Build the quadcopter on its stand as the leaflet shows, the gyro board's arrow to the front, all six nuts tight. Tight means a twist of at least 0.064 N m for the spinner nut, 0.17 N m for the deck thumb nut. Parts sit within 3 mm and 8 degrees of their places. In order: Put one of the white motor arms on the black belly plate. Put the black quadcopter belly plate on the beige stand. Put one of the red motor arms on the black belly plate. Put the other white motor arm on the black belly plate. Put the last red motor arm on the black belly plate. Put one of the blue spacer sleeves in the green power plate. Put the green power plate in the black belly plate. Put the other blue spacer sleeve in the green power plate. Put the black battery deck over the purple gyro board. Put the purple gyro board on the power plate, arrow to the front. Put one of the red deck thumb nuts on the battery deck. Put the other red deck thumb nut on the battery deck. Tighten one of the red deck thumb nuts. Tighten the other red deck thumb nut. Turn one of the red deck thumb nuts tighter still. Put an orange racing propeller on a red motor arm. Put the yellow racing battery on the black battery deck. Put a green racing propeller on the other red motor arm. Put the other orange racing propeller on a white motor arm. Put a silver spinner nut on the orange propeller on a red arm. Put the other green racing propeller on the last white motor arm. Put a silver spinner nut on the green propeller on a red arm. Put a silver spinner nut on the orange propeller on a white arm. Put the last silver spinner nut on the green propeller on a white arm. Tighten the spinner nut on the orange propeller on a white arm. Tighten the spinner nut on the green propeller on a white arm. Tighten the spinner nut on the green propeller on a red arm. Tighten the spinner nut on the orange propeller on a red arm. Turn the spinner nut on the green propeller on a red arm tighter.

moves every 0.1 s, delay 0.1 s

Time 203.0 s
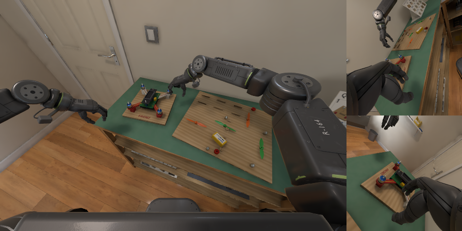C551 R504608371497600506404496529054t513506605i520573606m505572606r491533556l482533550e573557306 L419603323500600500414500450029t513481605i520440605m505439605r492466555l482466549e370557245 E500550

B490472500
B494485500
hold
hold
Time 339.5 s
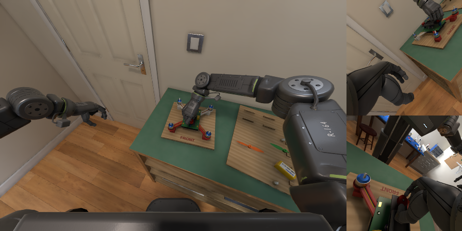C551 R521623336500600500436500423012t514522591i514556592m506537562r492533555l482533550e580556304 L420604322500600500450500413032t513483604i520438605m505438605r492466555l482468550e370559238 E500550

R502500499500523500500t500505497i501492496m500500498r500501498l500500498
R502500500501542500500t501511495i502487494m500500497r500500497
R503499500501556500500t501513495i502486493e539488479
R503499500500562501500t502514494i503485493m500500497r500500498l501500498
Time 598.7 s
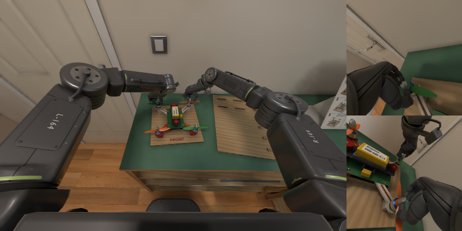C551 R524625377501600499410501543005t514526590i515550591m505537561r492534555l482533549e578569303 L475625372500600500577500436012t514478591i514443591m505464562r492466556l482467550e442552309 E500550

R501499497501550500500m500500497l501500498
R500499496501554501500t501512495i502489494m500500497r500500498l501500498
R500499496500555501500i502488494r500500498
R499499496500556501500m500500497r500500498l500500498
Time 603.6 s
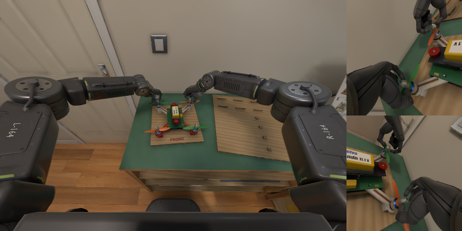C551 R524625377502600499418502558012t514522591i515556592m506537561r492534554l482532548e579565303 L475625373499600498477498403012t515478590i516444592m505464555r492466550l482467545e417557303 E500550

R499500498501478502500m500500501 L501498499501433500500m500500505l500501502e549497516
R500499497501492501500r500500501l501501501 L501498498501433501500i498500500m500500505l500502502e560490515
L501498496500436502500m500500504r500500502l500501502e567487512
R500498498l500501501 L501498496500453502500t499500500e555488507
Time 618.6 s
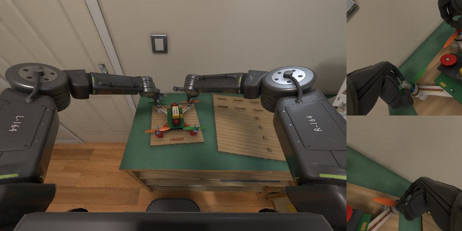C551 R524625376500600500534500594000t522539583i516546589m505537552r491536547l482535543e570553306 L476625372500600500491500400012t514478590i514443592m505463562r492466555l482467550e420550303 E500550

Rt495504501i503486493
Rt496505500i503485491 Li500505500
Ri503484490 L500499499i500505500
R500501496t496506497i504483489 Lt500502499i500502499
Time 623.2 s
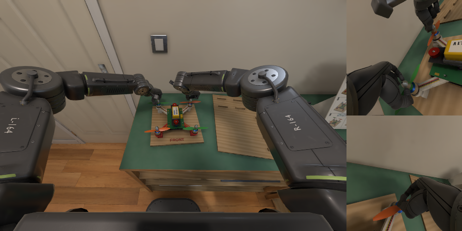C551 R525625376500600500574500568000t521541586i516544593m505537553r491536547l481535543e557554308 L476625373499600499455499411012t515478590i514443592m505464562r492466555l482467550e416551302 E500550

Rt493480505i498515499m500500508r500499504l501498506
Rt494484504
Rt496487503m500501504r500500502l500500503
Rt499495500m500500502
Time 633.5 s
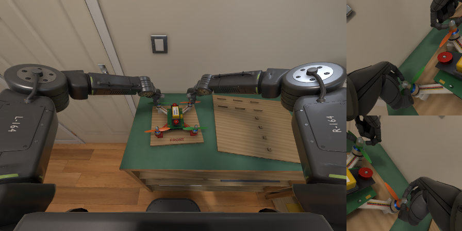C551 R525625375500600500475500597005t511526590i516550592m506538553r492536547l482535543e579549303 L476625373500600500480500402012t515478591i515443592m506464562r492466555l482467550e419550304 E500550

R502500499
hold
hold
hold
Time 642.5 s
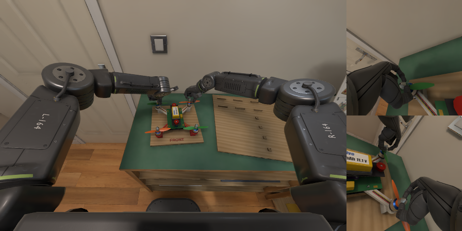C551 R524625376500600500430500571006t515525591i516549592m506538553r492536547l482535543e582559302 L476625372500600500557500418005t517473590i518448592m506462552r492464547l482465543e433552308 E500550

Lt500504500i501496500
Lt499502500i500496500m500500502r500501501l500501501
Li498498500m500501505r500500503l500500502
Lt498500501i497499500r500501504l500501503
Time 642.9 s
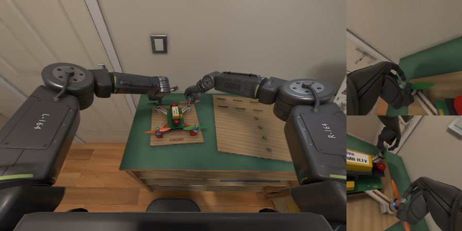C551 R523625376500600500430500571006t515525591i516549592m506538553r492536547l482535543e582559302 L476625372500600500557500418010t516476590i518444592m506462554r492464548l481465544e433552308 E500550

Lm500500505r500503504l501502505
L498499499i498500499m500500505r500502505
L497499499i499500500l500500502
L497499499i499500500m500501503r500499503l500500501
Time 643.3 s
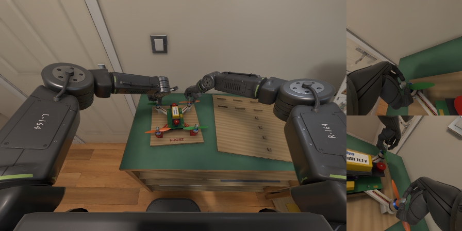C551 R523625376500600500430500571006t515525591i516549592m506538553r492536547l482535543e582559302 L475625372500600500557500418010t515476591i515444592m506463561r492466554l482467548e433552308 E500550

Ll500500501
Lr500500501
Rt502513493i501490494 Ll500500501
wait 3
L499499498t499497500i500503500
Lt500495500i501505500
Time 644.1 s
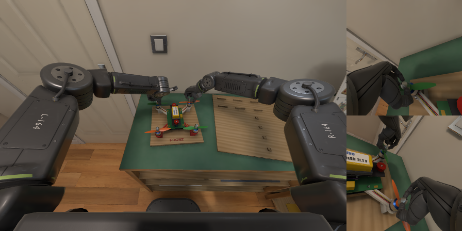C551 R523625376500600500429500571006t514525591i515549592m506538553r492536547l482535543e582559303 L475625372500600500557500418010t515477591i514444592m506464562r492466555l482467550e433552308 E500550

Li501505500
Lt500501499i501505500
Lt500500498i500502499
Lt500494496i501506496m500500498r500500498l501500499
Lt501489495i502509494m500500497l501500498
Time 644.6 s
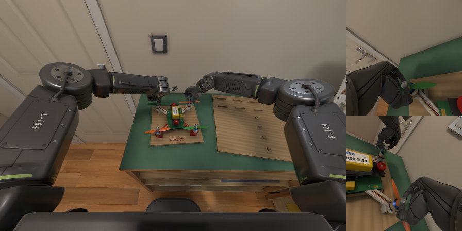C551 R523625376500600500429500571006t514525590i515549592m506538553r492536547l482535543e582559302 L475625371500600500557500418005t515475590i515449591m506464561r492466555l482467549e433552308 E500550

Lt501488495i502510494r500500497
Li501511494m500500497l500500498
R499499499 Li501511494m500500497r500500498l500500498
R498499500 L500500498r500500498
Lm500500497r500500498l500500498
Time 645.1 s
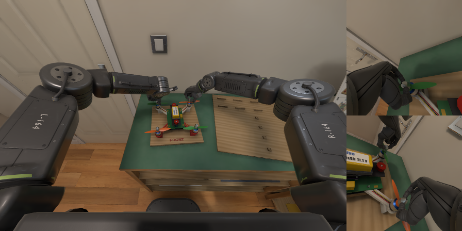C551 R523625376500600500429500571006t514525591i515549592m506538553r492536547l482535543e582559303 L475625371500600501557501418005t514474590i515449591m506464557r492466551l482467546e432552308 E500550

R497499501 L501500497
Lm500500497r500500498l500499498
R496499502 L501500497
hold
Lm500499499r500499498l500499499
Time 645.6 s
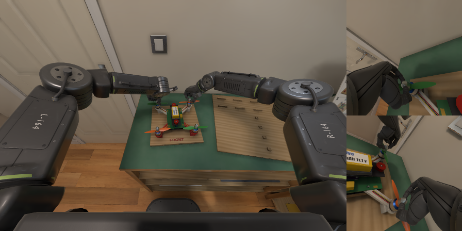C551 R523625377500600499429500571006t515525591i515548592m506538553r492536547l482535543e581559303 L475625371500600501557501418004t514473590i515448592m506464554r492466549l482466544e432552308 E500550

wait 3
L501500497
R496500501 Lt502491496i503513493r500499499
hold
hold
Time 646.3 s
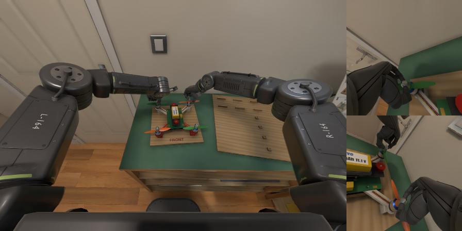C551 R523625377500600500430500571006t515524591i515548592m506538553r492536547l482535543e581559303 L475625371500600501557501418004t515472590i518447592m506463553r492465547l482465543e432552308 E500550

R496500502
Ri502492495
hold
R496500501
hold
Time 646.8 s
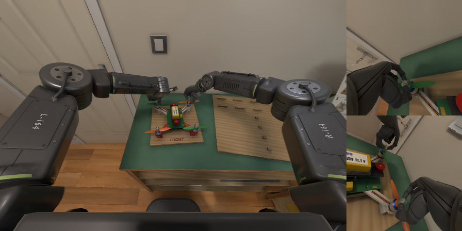C551 R523625377500600500430500571006t516524591i517548592m506538553r492536547l482535543e580559303 L475625371500600501557501418003t515471590i520448592m506463553r492464547l482465543e432552308 E500550

Lt502493497i498515491r499499500
hold
R495500501501500500500
hold
L501500497
R495500501
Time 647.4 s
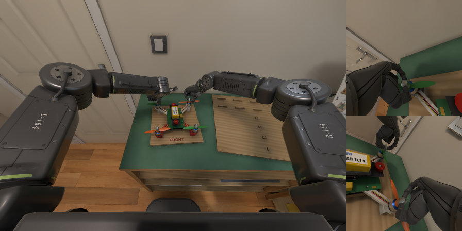C551 R523625377500600500430500571006t516524591i517548591m506538553r492536547l482535543e580559303 L475625371500600501557501418003t515471590i520447593m506463553r491464547l482465543e432552308 E500550

Lt503493497
R495500501 Li498515490
Lt503493497
Lt503493497
Rt501514492i500493497
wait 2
R497500500 L500501498
R498500499 L500501499
R499500498 L499501500
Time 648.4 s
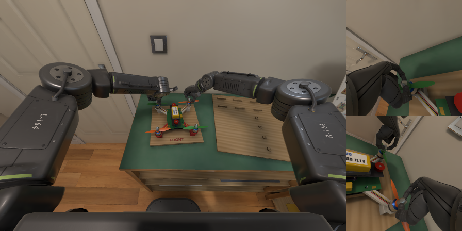C551 R523625377500600500430500571006t515524591i515548592m506538553r492536547l482535543e581559303 L475625371500600501557500418004t516471590i519448592m506463553r491464547l482465543e432552308 E500550

R500500497 Lt503493498
R500500497e499497501 L498500500
R500500497 L498500500
R500499497 Lt502490496
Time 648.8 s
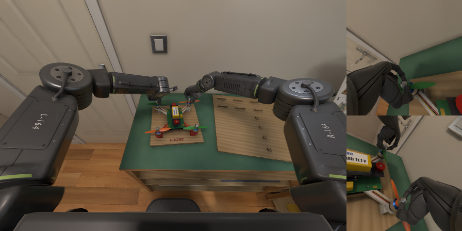C551 R523625377500600500429500571006t515525590i515549592m506538553r492536547l482535543e581558303 L475625371500600500557500417004t518473591i519450591m506463553r491464547l482465543e432552307 E500550

Rt501510495i501493497 Lt501492497i499510494
R500499497t500503499i500497499 Lt499497499i499502499
Rt500499500i500500499 Lt498500500i500498501
Rt500498500i500501500 Lt499502500i501497501
Rt500497500i500501500 Lt499503499i501497500
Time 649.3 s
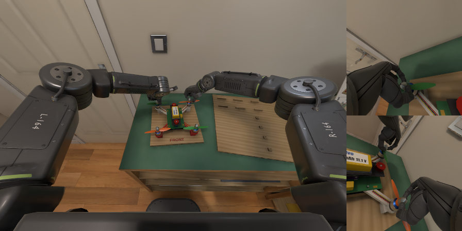C551 R523625376500600500430500571007t515525590i515551592m506538553r492536547l482535543e582557302 L475625371500600500556500417005t519474591i518449591m506463553r491464547l482465543e432552307 E500550

Rt500497500i500502500 Lt499503500i501497500
Rt499495500i499506499m500500501r500499501l500500501 Lt499504500i501496500
Rt499498500i499507499m500499505r500499504l500499503 Lt499502500i499496500m500501503r500501502l500501502
Rt500501500i500504499r500499503l500499502 Lt498501499i498497500m500500505r500501503l500501503
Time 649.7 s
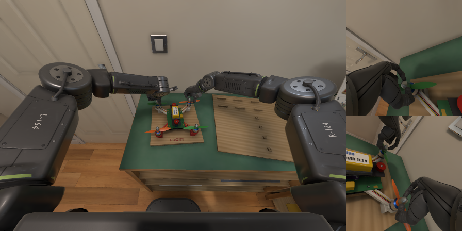C551 R523625376500600500430500571013t514521590i514555592m506538553r492535548l482535544e582557302 L475625371500600500557500418011t517478591i519445592m506463553r491464547l482465543e432552307 E500550

Rt500502500m500500505r500499505l501499504 Lt497500499i497499500m500500505r501503504
Ri500499500m500500505r500499504 Lm500500505r500501505l501501504
Rr500499504l500499503 Li498500500m500500505l500500502
Rm500499503l500499502 Li498500500
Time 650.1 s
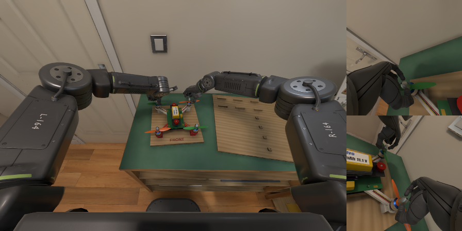C551 R523625376500600500430500571013t514522590i514557591m506537561r492534554l482533548e582557303 L475625371500600500557500418012t515478590i516443592m506463560r491466553l482466548e432552307 E500550

Rl500500502 Lr500500502l500500501
hold
hold
Lt500495500i500505500r500500501l501501501
Ll501501501
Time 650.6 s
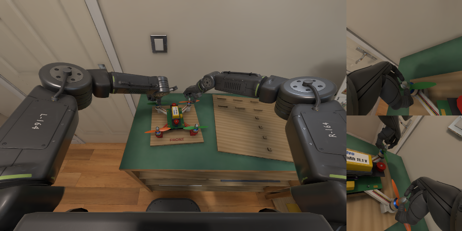C551 R523625376500600500430500571012t514522590i514557592m506536562r492534555l482533550e582557303 L475625371500600500557500418011t514477590i514444592m506463562r492466555l482467549e432552307 E500550

Li501505500
Lt500502500i501505500
Li500501500
Lt501495497i501506496m500500499r500500499l500500499
Lt501488495i502511493m500500497r500500497l500500498
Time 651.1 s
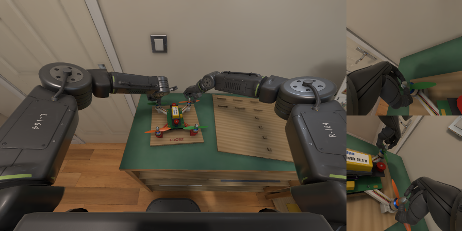C551 R523625376500600500430500571012t514522590i514557592m506536562r492534555l482533550e582557302 L475625371500600500557500418008t514477590i515449592m506463562r492466555l482467550e432552307 E500550

Lt501491496i502508495l501500498
L500499499500505500500t500494498i501507497m500500497l501500498
L500499499500515500500t500493498m500500497r500500498l501499498
L500499499500523500500i501508497r500500498
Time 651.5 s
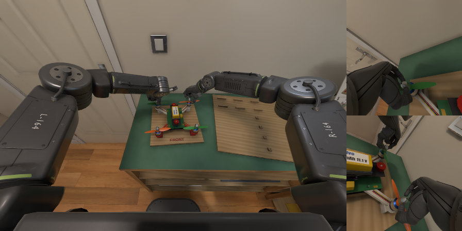C551 R523625376500600500430500571012t514522590i514557592m506536562r492534555l482533550e582557303 L475625371500600500554500416005t515474590i515449591m506463559r492466553l483467547e431551307 E500550

L499499499500527500500t501492497i502509496m500500497r500500498l500500498e480497495
L499499499500523500500r500500498l500500498
L500499499500514500500i502510495m500500498r500500498
Lt499490496i501511494m500500498r500500498l500499498
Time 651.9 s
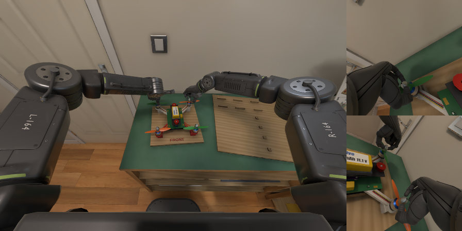C551 R523625376500600500430500571012t514522590i514557592m506536562r492534555l482533550e582558303 L475625371500600500528500404005t516474590i516450592m506463555r492467550l482467545e425551306 E500550

L500499499500502499500t499489495i501512493m500500498r500499498
Lt500488495i503513493m500499498
Ll500499499
Lt500488494i503513492r500499499
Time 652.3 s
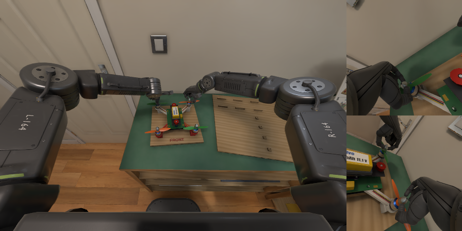C551 R523625376500600500430500571012t514522590i514557592m506536562r492534555l482533550e582558303 L475625372500600500525500403005t516474590i515450592m506462553r492466548l482466543e425551305 E500550

Lt500494497i502507496
L499500499500499500500t500500499i500500499m500501501r500500501l500501501
L499500499500498500500t500501500i500499500r500501501
Lt499502500i499498500
Lt499503500i499498500
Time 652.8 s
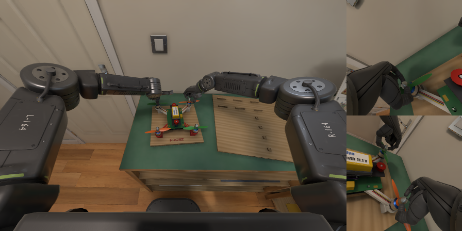C551 R523625376500600500430500571012t514522590i514557592m506536562r492534555l482533550e582558303 L475625372500600500526500404007t516476590i515448592m506463554r492466548l482466544e425551306 E500550

Lt499503501i499497500
Lt499504500i499496500
Lt499502500i499496500m500500502r500500502l500500501
Lt499500500m500500505r500500503l501501502
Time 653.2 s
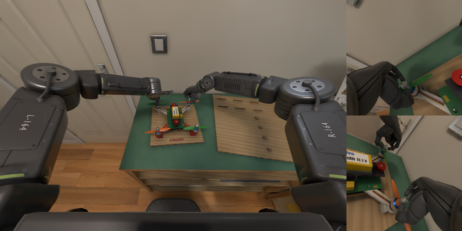C551 R523625376500600500430500571012t514522590i514557592m506536562r492534555l482533550e582558303 L475625372500600500526500404013t515479590i514444592m506463554r492466549l482466544e425551306 E500550

Lm500501506r500501503l501501504
L500499498500504500500i500500499m499500505r500501503
L500499498500511500500t500499500m499500504r500500502
L500499499501514500500t500495500i501505500r500499504l500500503
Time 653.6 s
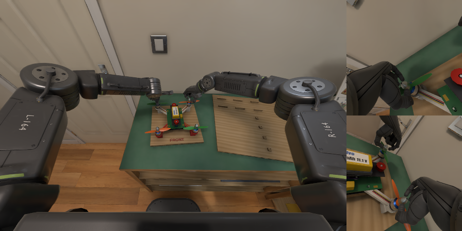C551 R523625376500600500430500571012t514522590i514557592m506536562r492534555l482533550e582558303 L475625371500600500519500402012t514478591i514444591m505464561r492467553l482467548e424551305 E500550

L500499499m500500502
L500499499500505500500i500505500
Lt500502500i500505500
Li501505500
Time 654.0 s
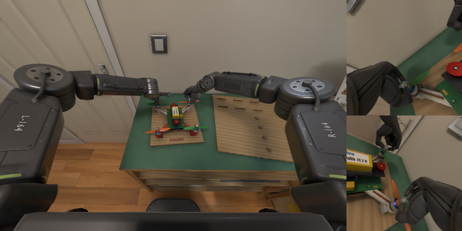C551 R523625376500600500430500571012t514522590i514557592m506536562r492534555l482533550e582558303 L475625372500600500513500401006t514475591i515448592m505464562r492466556l482467550e422551305 E500550

Lt500499499i500503499
Lt501491496i502508495m500500498r500500498l500500498
Lt502485493i503513491m500500497
L500499498501506500500t502485492i503514490r500500497l501500498e500498500
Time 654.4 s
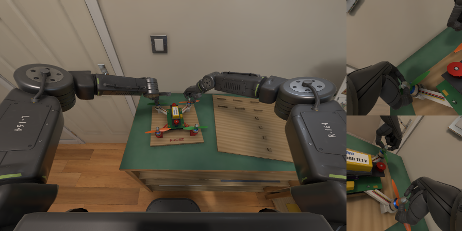C551 R523625376500600500430500571012t514522590i514557592m506536562r492534555l482533550e582558302 L475625372500600500513500401005t515475590i515450591m505464561r492466554l482467549e422551305 E500550

L500499498501517500500t502484492i504516490m500500497l501500498
L500499499500521500500r500500498
L500499499500516500500t501484492m500500497r500500498l500500498
Lr499500498l500500498
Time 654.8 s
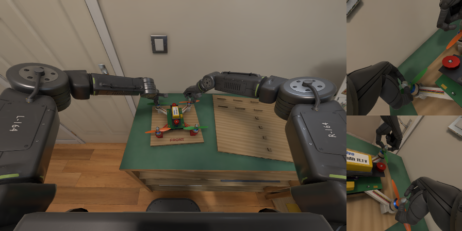C551 R523625376500600500430500571012t514522590i514557592m506536562r492534555l482533550e582558302 L475625372500600500494500400005t517474590i515450592m505464557r492466552l483467547e420550304 E500550

hold
Lt499484491m500500498r500500498l500500498
hold
Lt499491496i502509495m500500499r500500499
L501499498500499500500t500500501i500501500m500500501r500500501l500500501
Lt500501500i500499500
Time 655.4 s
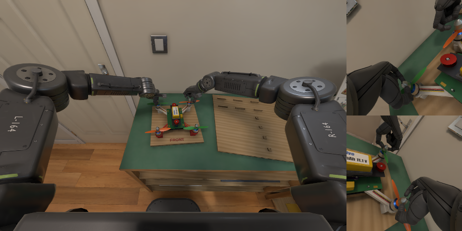C551 R523625376500600500430500571012t514522590i514557592m506536562r492534555l482533550e582558303 L475625372500600500492500400005t517474591i515450592m505464555r492466550l482467544e419550304 E500550

L501500498500498500500t500502500i500498500
Lt500503499i500498499
Lt500503500i500498500
Lt499503500i499494499m500500503r500500502l500500501
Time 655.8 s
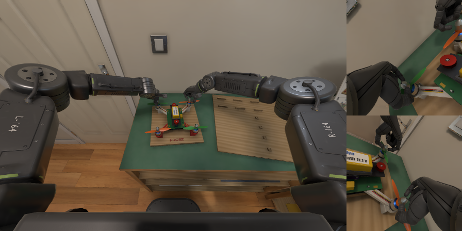C551 R523625376500600500430500571012t514522590i514557592m506536562r492534555l482533550e582558303 L475625372500600500494500400009t517477590i515447592m505463556r492466551l482467545e419550304 E500550

L499499499t498501500i499495499m500500504r500500503l500501502
Li500497500m500500505r500500503
Lr500500503
Li500501500m500500502l501500501
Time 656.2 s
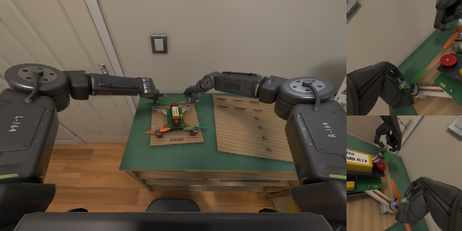C551 R523625376500600500430500571012t514522590i514557592m506536562r492534555l482533550e582558303 L475625372500600500494500400013t515478590i515443592m505464561r492466554l482468547e419550304 E500550

L500499499500501500500m500500501l501500501
L500499499500506500500t499500500m500500501
L500499500500511500500l500500501
L499499500500510500500
L499499499
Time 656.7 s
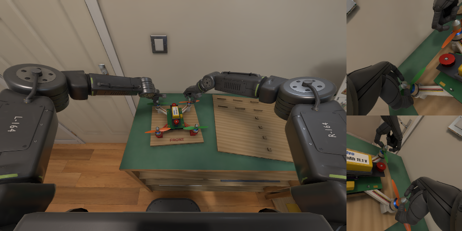C551 R523625376500600500430500571012t514522590i514557592m506536562r492534555l482533550e582558303 L475625372500600500485500401012t514478590i514443592m505464562r492466555l482468549e418550303 E500550

hold
Lt500497500i500503500l500499501
Lt500495500i500505500
Li501505500
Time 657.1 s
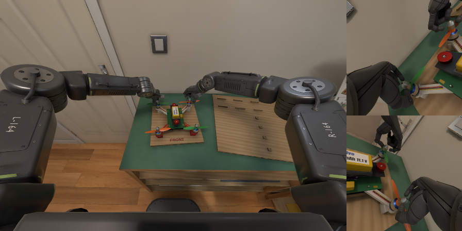C551 R523625376500600500430500571012t514522590i514557592m506536562r492534555l482533550e582558303 L475625372500600500483500401010t514477590i514445592m505464562r492466555l482468549e418550303 E500550

Lt500499500i500505500
Lt500503500i500505500
Lt500502500i500501500
Lt501495498i501505497m500500499r500500499l500500499
